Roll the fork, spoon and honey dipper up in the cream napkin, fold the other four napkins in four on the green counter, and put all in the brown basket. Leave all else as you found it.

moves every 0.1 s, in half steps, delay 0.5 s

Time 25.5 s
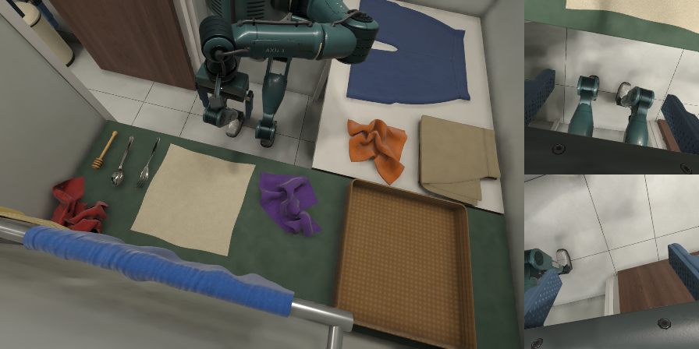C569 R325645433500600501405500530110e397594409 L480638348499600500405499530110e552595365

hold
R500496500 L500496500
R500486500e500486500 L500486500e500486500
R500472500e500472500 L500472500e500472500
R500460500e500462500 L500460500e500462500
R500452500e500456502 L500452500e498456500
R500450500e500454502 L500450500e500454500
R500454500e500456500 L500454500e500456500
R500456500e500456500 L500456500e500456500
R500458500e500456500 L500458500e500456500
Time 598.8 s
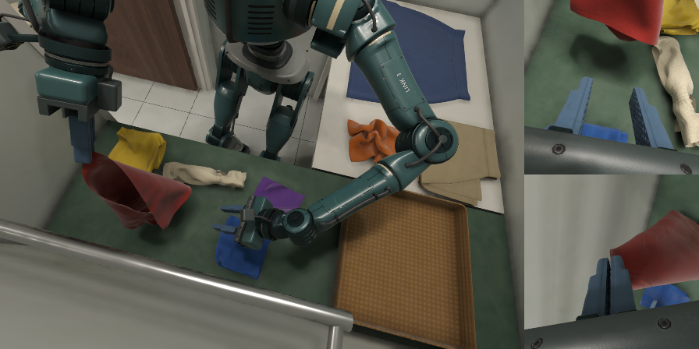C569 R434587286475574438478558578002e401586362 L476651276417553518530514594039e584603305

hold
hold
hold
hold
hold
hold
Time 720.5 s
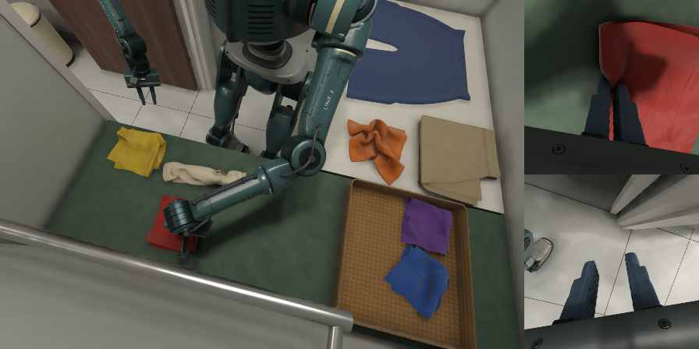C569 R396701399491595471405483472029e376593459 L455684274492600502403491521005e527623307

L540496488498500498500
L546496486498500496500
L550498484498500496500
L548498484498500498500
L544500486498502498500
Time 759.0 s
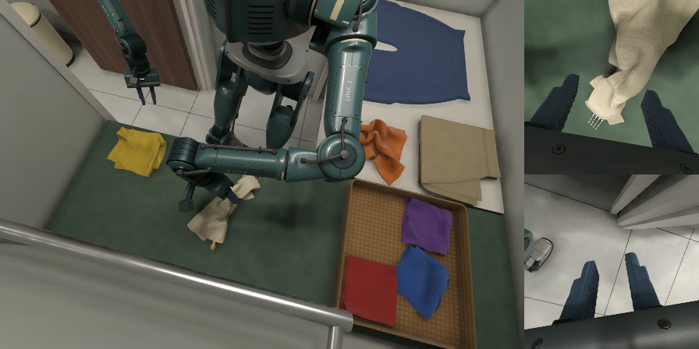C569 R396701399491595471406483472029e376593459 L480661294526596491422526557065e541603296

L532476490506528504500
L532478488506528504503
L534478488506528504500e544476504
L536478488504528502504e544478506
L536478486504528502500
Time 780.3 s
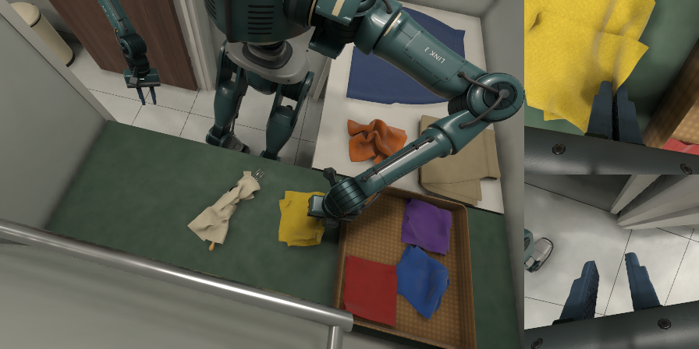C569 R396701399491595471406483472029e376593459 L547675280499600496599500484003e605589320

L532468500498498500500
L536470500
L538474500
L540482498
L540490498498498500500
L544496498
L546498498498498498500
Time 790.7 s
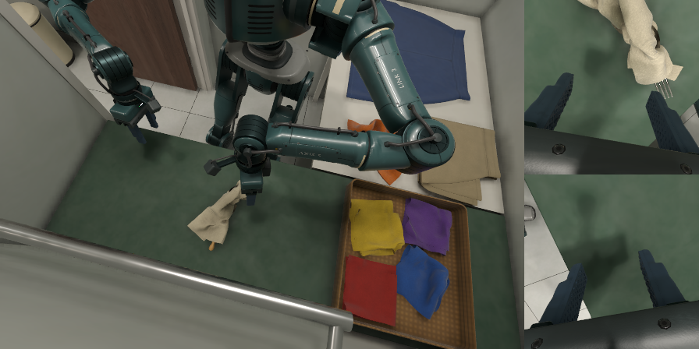C569 R422658337500598479474480406055e375609407 L493652296497599483489516598076e569594297

hold
B500500501
B500500503
B500500506
B500500510
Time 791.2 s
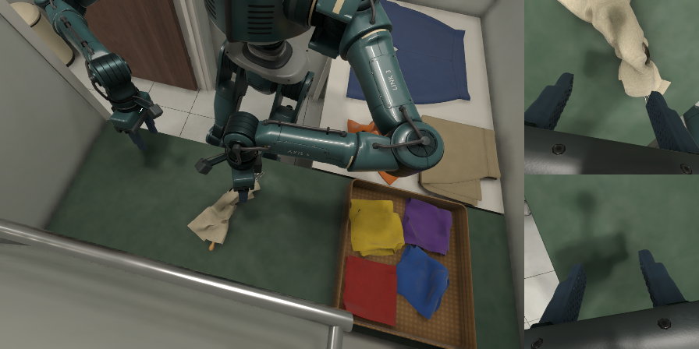C569 R422658334501598480478480404055e376608404 L490652297495599483485516598076e567594296

B500500512
B500500514
B500500515
B500500516
B500500516
B500500515
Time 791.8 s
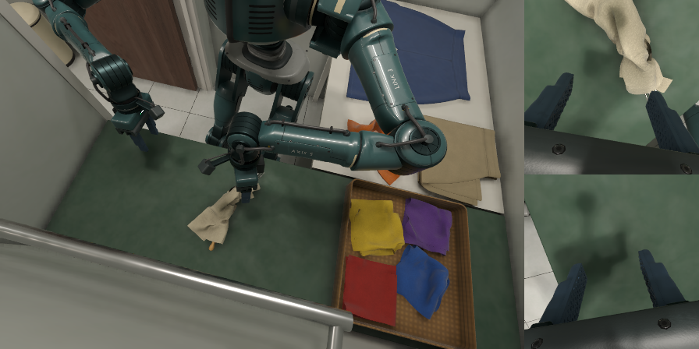C569 R424658332502598480480480404055e376608401 L492652297496599483483516597076e570594298

B500500513
B500500510
B500500507
B500500504
hold
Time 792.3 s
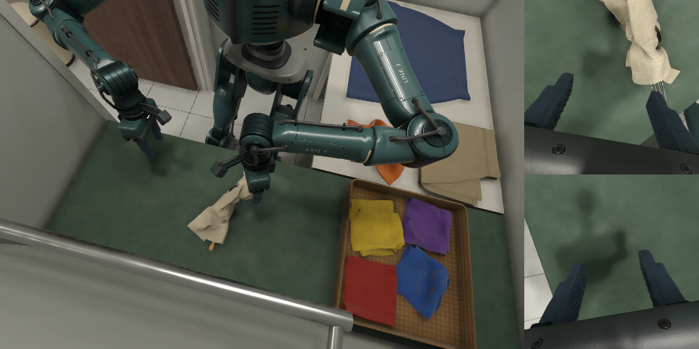C569 R429658328503598480486480403055e377608393 L499652297497599483478516596076e576594302

hold
hold
hold
hold
hold
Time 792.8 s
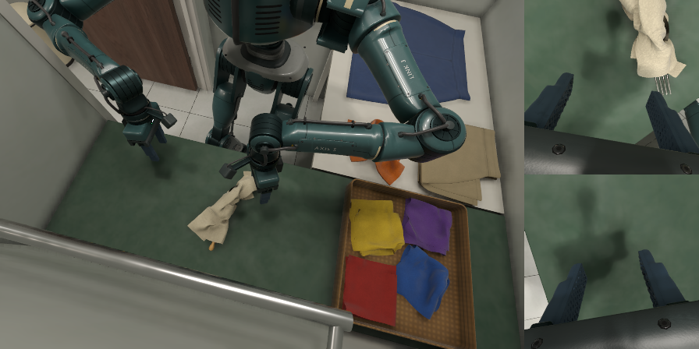C569 R431658326503598480489480403055e377608390 L502652297497599483475516596076e579594304

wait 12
Re506522504
Re516546508
Re522556510
Re526558510
Re530558508
Re534558508
Re538558506
Re542556504
Re534542504
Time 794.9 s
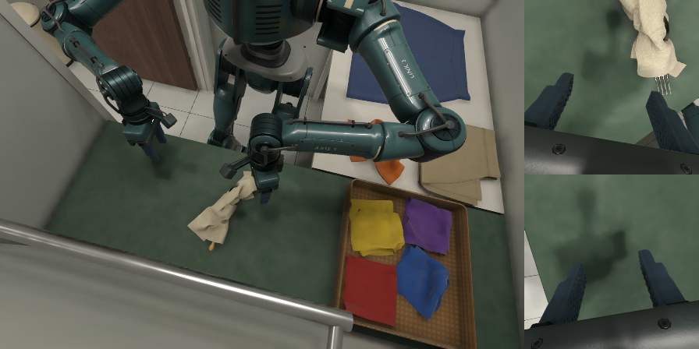C569 R431658326504598480489480403055e381619392 L502652297497599483475516596076e579594304

hold
hold
hold
B500500506
B500500521
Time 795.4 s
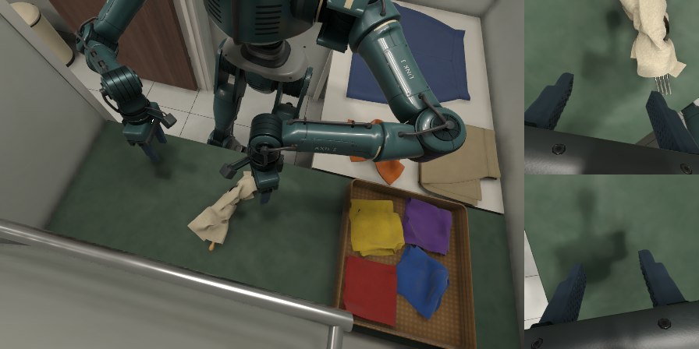C569 R431658326504598480489481403055e391634394 L502652297497599483475516596076e579594304

B500500539
B500500552
B500500556
B500500551
B500500539
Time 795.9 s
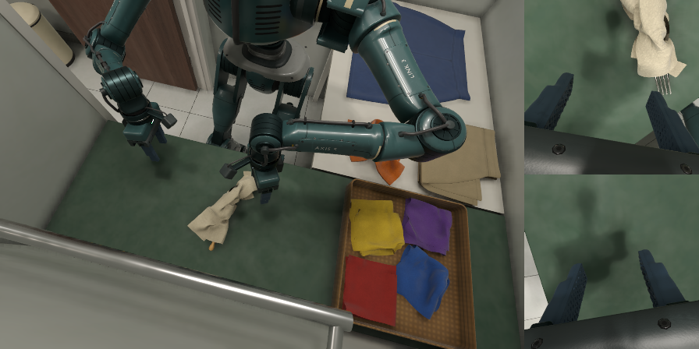C569 R432658325504598480490480402055e392634391 L503652297498599483474516595076e581594306

B500500521
hold
hold
hold
hold
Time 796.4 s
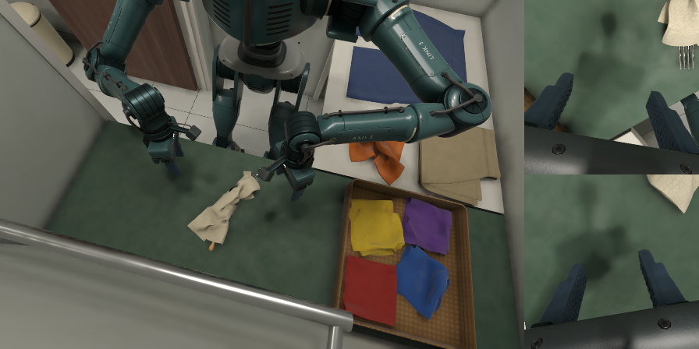C569 R449658313507598481508480402055e397634371 L524652299501599483457516589076e599594323

R500504490500494500500 L494506506500498502500
R500508478500488500503e496486486 L486512512500498504500
R502512464502480502500e500482478 L480518518502496506500
R502514456502474502505 L476520522502494506500
R504516452502472502500 L472524526502494508500
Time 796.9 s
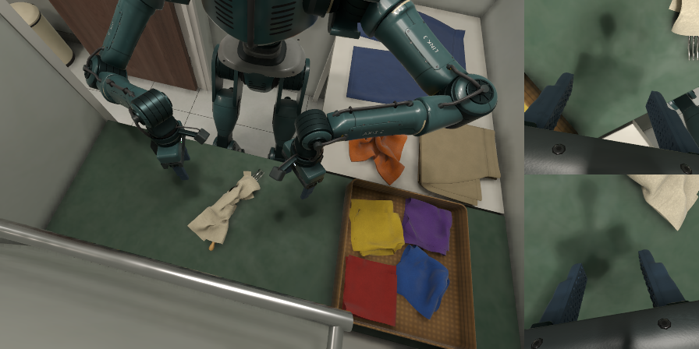C569 R451658312508598481510480402055e397634370 L527652299501599483455516588076e600594323

R504518452502472502500 L470526526500494508503
R502516452500472500500 L472524526500494508500
R502516452500472500504 L472522526502494508500
R502516452500472502500 L472524526502494508500
R502516454502472502500 L472524524502494508500
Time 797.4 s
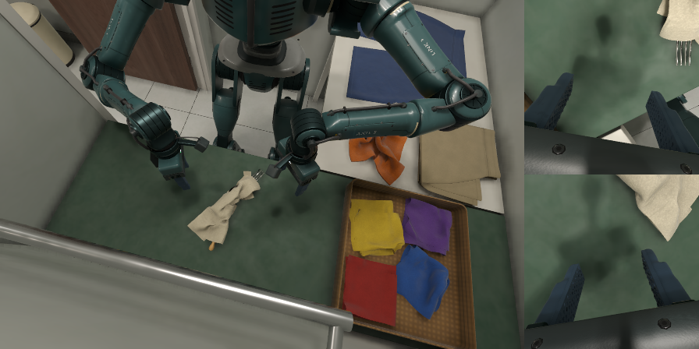C569 R451661304509598484527482405060e399630364 L522656304497599484451513586076e597598323

R502516452502472502500 L472524526502494510500
R502516452500472502504 L470524524500494510500
R502518452500472502500 L472524526500494508500
R500516454500474502500 L472524526502494508500
R502514458500476502500 L474520522502496508500
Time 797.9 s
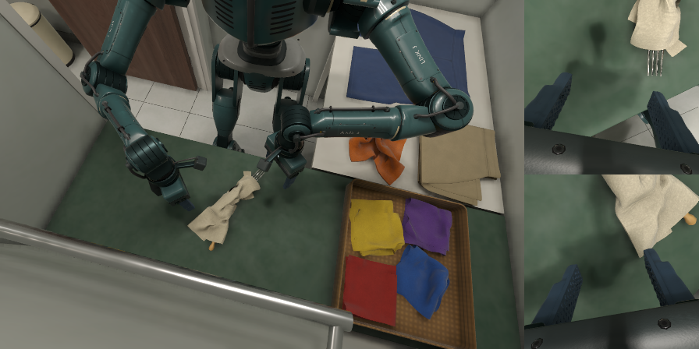C569 R452666291512599489551484416064e404627356 L514663311491598485445508583079e594604322

R502512464502478500500 L480518518502496506500
R502510472500484500500 L484514514500496504500
R500506480500488502500 L488510510
L494504506500500502500
R500500496
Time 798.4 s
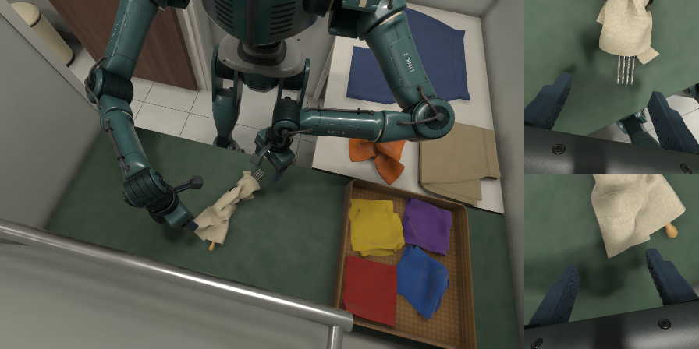C569 R452670278513599494571486431068e412622347 L506670318484598485440502580079e590610322

hold
hold
R500504502 L510498494500504498503
R500508504500504500493 L520496488500512496504
R500512506500506502500 L530496484498518496500e526474502
